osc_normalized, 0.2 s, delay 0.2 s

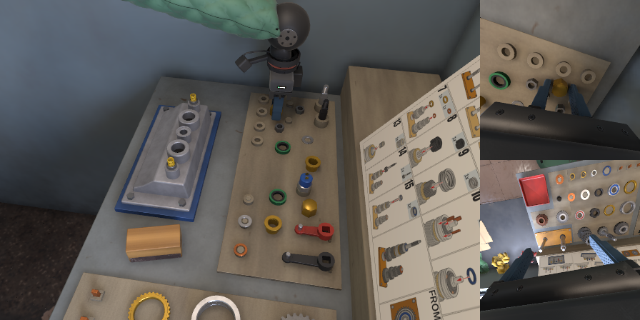R 633 -105 400, 0 0 -100, 0 100 0, 110. L 768 779 18, 0 0 -100, 0 100 0, 36. Base. Camera 710 112 601, -2 65 -76, 100 6 2

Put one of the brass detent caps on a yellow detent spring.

[0.000, 0.000, 0.000, 0.000, 0.000, 0.000, -1.00, 0.002, 0.000, -0.003, 0.000, 0.000, 0.000, 1.00, 0.000, 0.000, 0.000]
